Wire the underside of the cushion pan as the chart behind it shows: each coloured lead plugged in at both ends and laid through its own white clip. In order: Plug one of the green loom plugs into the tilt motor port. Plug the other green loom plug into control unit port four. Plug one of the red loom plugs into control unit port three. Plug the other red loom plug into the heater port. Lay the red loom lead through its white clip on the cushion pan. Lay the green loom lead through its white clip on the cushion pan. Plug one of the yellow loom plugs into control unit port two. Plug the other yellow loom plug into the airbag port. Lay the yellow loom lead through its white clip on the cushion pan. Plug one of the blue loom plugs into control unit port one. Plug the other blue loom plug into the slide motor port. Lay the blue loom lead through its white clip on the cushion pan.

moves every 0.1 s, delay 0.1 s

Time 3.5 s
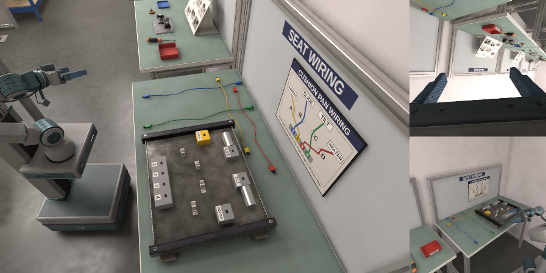C550 R367644457550530581414523545110e260664391

hold
R500498500
R500495500e500495500
R500490500e500489500
R500485500e500484499
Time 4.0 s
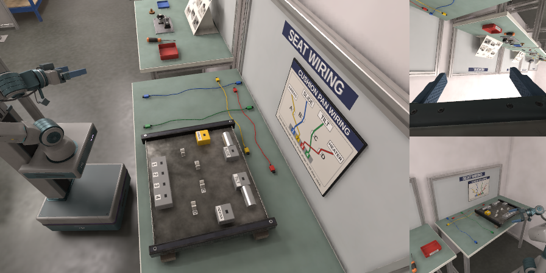C550 R367643457550530581414523545110e260663392

R500480500e500480500
R500475500e501477501
R500473500e501476502
R500476501e501477501
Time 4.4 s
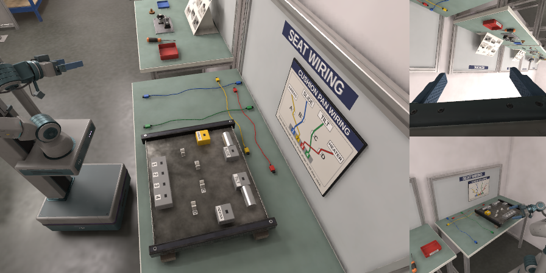C550 R367633457550530581414523545110e261655392

R500477500e500478501
R500479500e500479500
R500479500e500479500
R500479500e500479500
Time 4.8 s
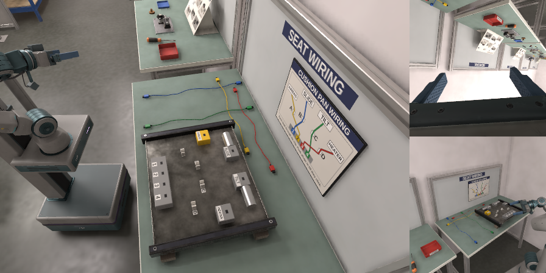C550 R367624457550530581414523545110e261645392

R500479500e500479500
R500479500e500479500
R500480500e500479499
R500479500e500479499
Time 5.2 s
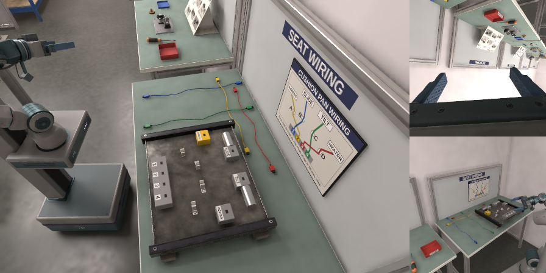C550 R367615457550530581414523545110e261636392

R500479500e500479500
R500479500e500479501
R500479500e500479500
R500479500e500479499
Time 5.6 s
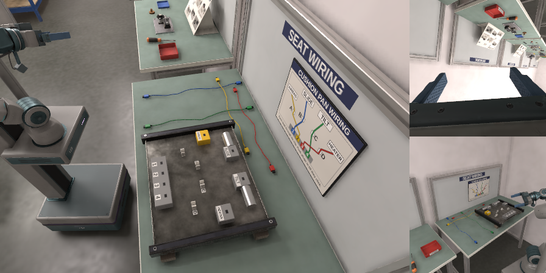C550 R367606457550530581414523545110e261627392

R500478500e500478500
R500479500e500478500
R500479500e500478500
R500480500e500479499
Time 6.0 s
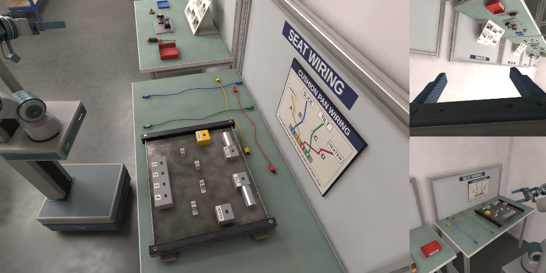C550 R367597457550530581414523545110e261618392

R500482500e500480499
R500486500e499483498
R500492500e499489499
R500497500e500496500
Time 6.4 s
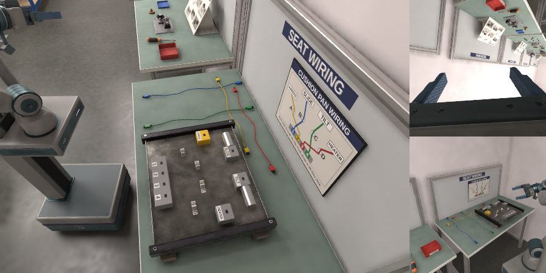C550 R367590457550530581414523545110e260610392

hold
hold
hold
hold
B505500495
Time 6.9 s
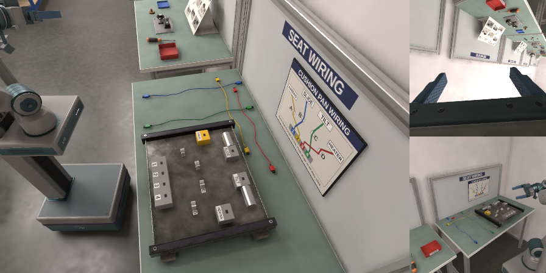C550 R367589457550530581414523545110e260609392

B515500485
B529499470
B542498456
B553497446
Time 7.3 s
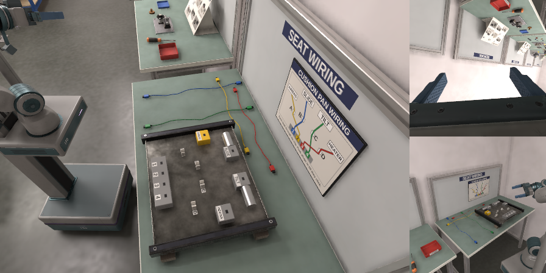C550 R373589453554530579416523549110e264609393

R502500499 B560497441
B563497438
B562496438
B559497441
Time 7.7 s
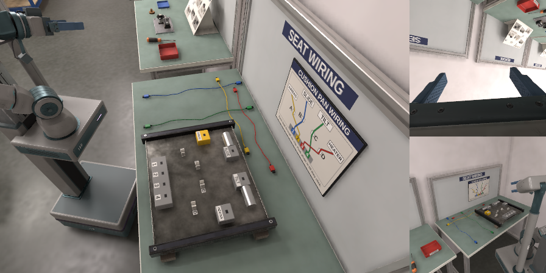C550 R401589434568530567427523564110e283609395

B552497449
B542498460
B529499471
B515499487
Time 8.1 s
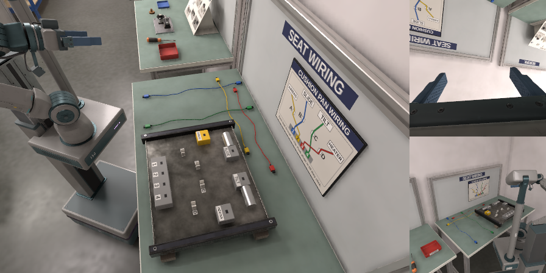C550 R417590417576530557436523573110e293609395

R498499502 B505500501
B502500514
B504500527
B508500540
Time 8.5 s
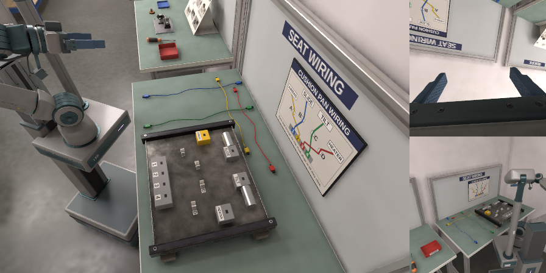C550 R420589415577530556437523574110e297609394

B510500552
R501500501 B512500562
B513501569
B515501575
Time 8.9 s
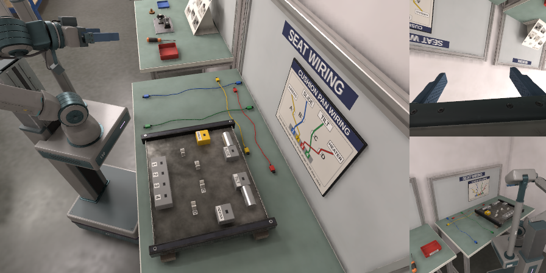C550 R426589426568530567427523564110e307609388

B516501579
B516501580
B515501579
B514501575
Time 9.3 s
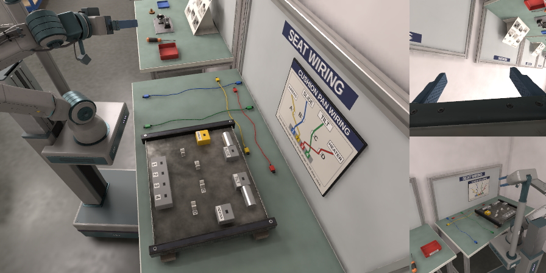C550 R433589444552530580415523547110e325609380

B513501568
B512501559
B510500549
B507500537
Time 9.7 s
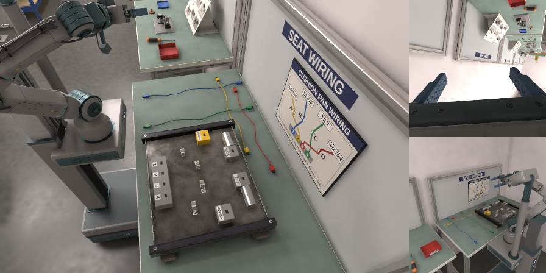C550 R436589461535530589407523529110e342609377

B505500524
R499500499
R500500499 B505500501
B511500498
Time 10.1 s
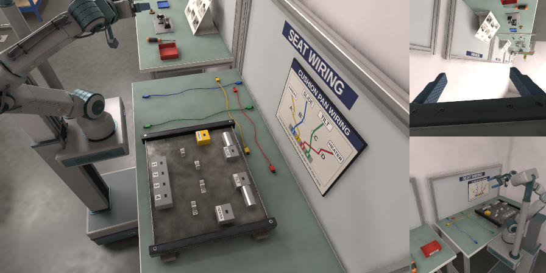C550 R436589468527530591405523521110e349609377

B513500499
hold
hold
hold
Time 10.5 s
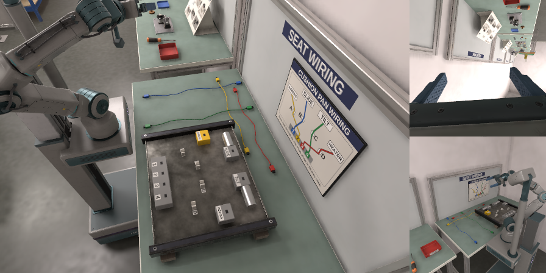C550 R440590469528530591405523521110e353609378

hold
hold
hold
hold
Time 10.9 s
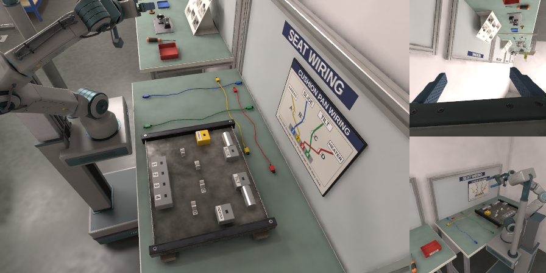C550 R439589468528530591405523521110e353609378

hold
hold
R500501501499500499500
R501504504497500498500
R501508508494499497500e499492509
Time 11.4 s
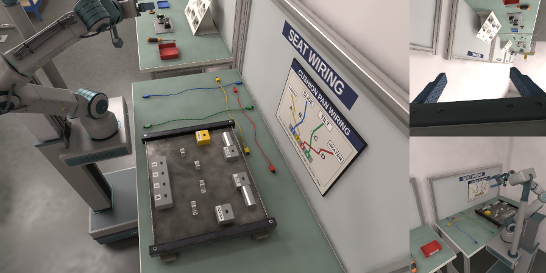C550 R439590468528530591405524521110e353609378

R502512512491498495500e498487515
R503517515488498494500e498484519
R505521518486497493500e498482523
R506526519483496492500e500480527
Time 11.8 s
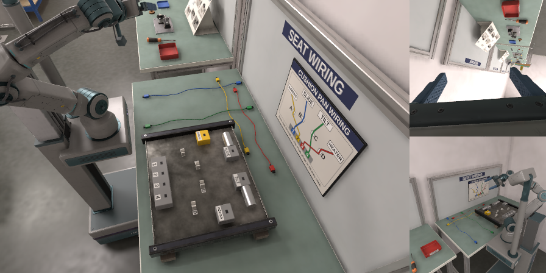C550 R440594473528540587407532516110e352604383

R508532520480494491500e501478531
R509537520479493492500e503477535
R510543519477491493500e506477539
R511548517475489493500e510477543
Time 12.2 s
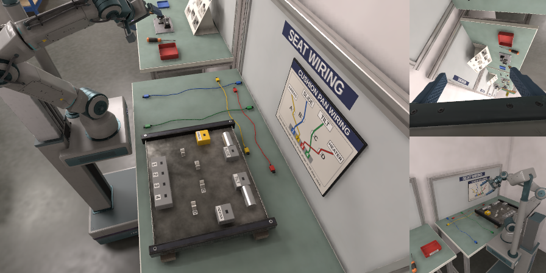C550 R443607481528559576411545497110e353595396

R512552514475487495500e514478546
R512557510475485497500e518479547
R511560505475482499500e523482548
R509563500475480502500e528485548
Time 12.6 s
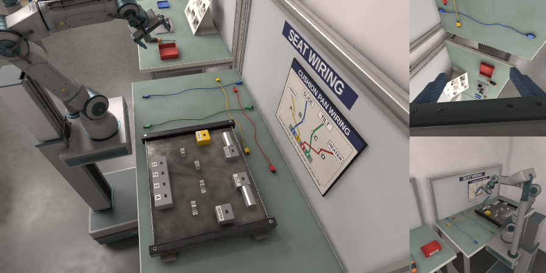C550 R449633488519583552420544459110e361584420

R507565495476479505500e533488547
R504565491479478507500e537492545
R501564486481477510500e540496542
R497563483483477513500
